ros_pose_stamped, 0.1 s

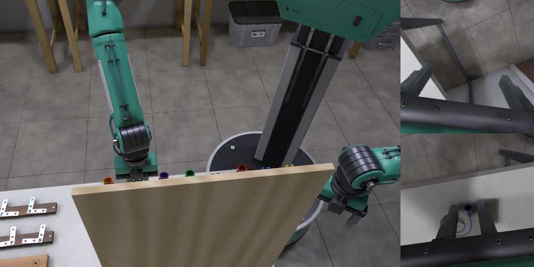R 576 -308 22, 8 5 -100, -57 82 0, 31. L 464 187 126, 0 0 -100, 0 100 0, 110. Base. Camera 1002 31 923, -59 -23 -77, -44 90 7
right_pose: {position: {x: 0.5762, y: -0.3085, z: 0.0225}, orientation: {x: -0.300, y: 0.953, z: 0.012, w: 0.046}}
right_gripper: {position: 0.0306}
left_pose: {position: {x: 0.4641, y: 0.1871, z: 0.1258}, orientation: {x: 0.000, y: -1.000, z: 0.000, w: 0.001}}
left_gripper: {position: 0.1100}
base: {forward: 0.0000, left: 0.0000, turn_left: 0.000}

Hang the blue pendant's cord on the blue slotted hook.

right_pose: {position: {x: 0.5763, y: -0.3085, z: 0.0144}, orientation: {x: -0.300, y: 0.953, z: 0.011, w: 0.047}}
left_pose: {position: {x: 0.4640, y: 0.1871, z: 0.1258}, orientation: {x: 0.000, y: -1.000, z: 0.000, w: 0.001}}
